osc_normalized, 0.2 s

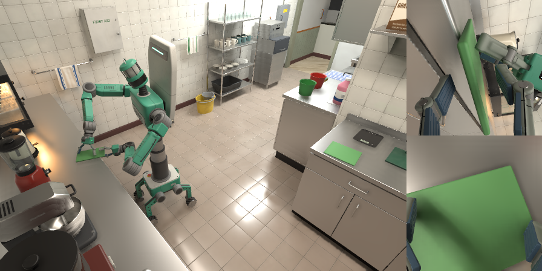R 552 8 16, 38 45 -81, 76 -65 0, 115. L 449 28 3, 97 -24 0, 0 0 100, 52. Base. Camera 492 1609 1146, -42 -70 -58, -85 52 0

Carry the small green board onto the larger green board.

[0.000, 0.000, 0.000, 0.000, 0.000, 0.000, -0.95, 0.003, -0.022, 0.012, 0.000, 0.000, 0.000, 0.79, 0.000, 0.000, 0.000]
